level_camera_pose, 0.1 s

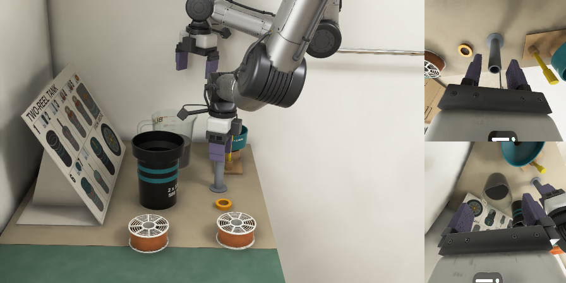R -29 370 1330, -4 100 0, 79 3 -62, 94. L 44 530 1138, 0 100 0, 31 0 95, 49. Base. Camera 637, 2 40 91, 100 -4 0
R493593582496600500579503438094 L511633534500600500531500595049 B500500500

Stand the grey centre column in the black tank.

L511635534500600500531500595049
